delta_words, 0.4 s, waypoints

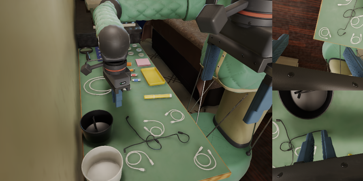R -58 401 484, 0 100 -1, -45 0 89, 16. L 160 191 258, 0 100 0, -26 0 97, 110. Camera 514, 1 59 81, 100 -1 0

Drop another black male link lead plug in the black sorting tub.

R right 30 down 20 away 31 ccw 26 L right 1 tipaway 0
